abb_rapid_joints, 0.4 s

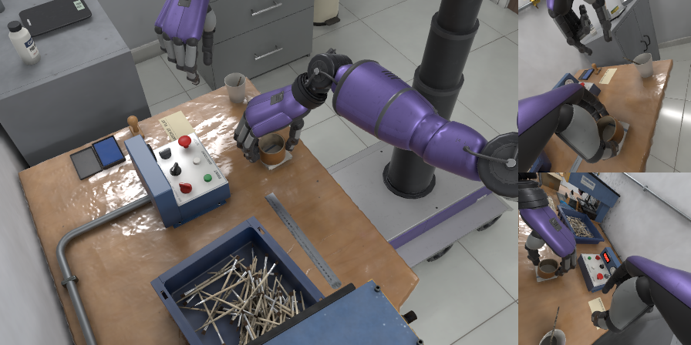R joints 88 56 -113 114 55 -34 35, 685 -285 211, 0 0 -100, 76 64 0, 36, tips 26 38 218, 27 125 219, 11 77 130, -17 71 115, -37 69 104. L joints 48 22 -87 104 19 -63 55, 594 -50 54, 0 0 -100, -82 58 0, 71, tips 26 -33 217, 37 -130 219, 7 -130 219, -21 -125 213, -48 -128 191. Torso joints 639. Camera 1043 774 1129, -27 -55 -79, -87 50 -5
T_ROB_R: MoveAbsJ [87.7,56.5,-112.9,113.8,55.2,-34.0,34.8], vmax, fine, tool0;
T_ROB_R: g_MoveTo 36.4;
T_ROB_R: Set_thumb [26.1,38.4,217.8];
T_ROB_R: Set_index [26.8,125.3,219.3];
T_ROB_R: Set_middle [11.3,76.6,129.9];
T_ROB_R: Set_ring [-17.4,70.7,115.4];
T_ROB_R: Set_little [-37.3,68.7,104.4];
T_ROB_L: MoveAbsJ [48.2,22.2,-86.7,103.8,19.0,-62.5,54.6], vmax, fine, tool0;
T_ROB_L: g_MoveTo 70.8;
T_ROB_L: Set_thumb [26.0,-32.7,217.3];
T_ROB_L: Set_index [36.5,-129.6,219.4];
T_ROB_L: Set_middle [7.0,-129.8,218.9];
T_ROB_L: Set_ring [-21.5,-124.8,212.7];
T_ROB_L: Set_little [-48.1,-128.5,191.2];
Set_torso [638.8];

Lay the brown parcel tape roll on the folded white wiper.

T_ROB_R: Set_thumb [26.0,38.2,218.0];
T_ROB_R: Set_index [26.6,125.4,219.2];
T_ROB_R: Set_middle [10.4,76.5,129.4];
T_ROB_R: Set_ring [-17.4,70.6,114.9];
T_ROB_R: Set_little [-36.8,68.8,104.5];
T_ROB_L: MoveAbsJ [48.6,22.3,-87.3,103.7,18.8,-62.2,55.2], vmax, fine, tool0;
T_ROB_L: g_MoveTo 74.5;
T_ROB_L: Set_thumb [26.0,-30.2,217.4];
T_ROB_L: Set_index [36.6,-131.9,219.5];
T_ROB_L: Set_middle [6.9,-132.0,219.3];
T_ROB_L: Set_ring [-21.4,-127.0,212.7];
T_ROB_L: Set_little [-48.1,-130.9,191.2];
